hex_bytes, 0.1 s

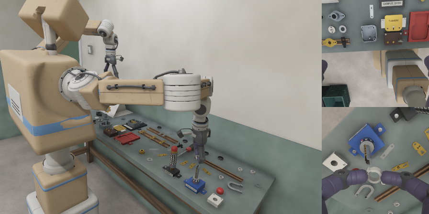R 183 433 676, 11 99 12, -8 -11 99, 14, tips 0 -17 130, 0 14 130. L -290 242 1183, 0 100 0, 71 0 -70, 126, tips 0 75 146, 0 -74 147. Base. Camera 569, 2 32 95, 100 -7 0

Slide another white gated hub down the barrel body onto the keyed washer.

7F87F480180380680BFF1800800800800800800800800800800800800000800800800800800800800800800
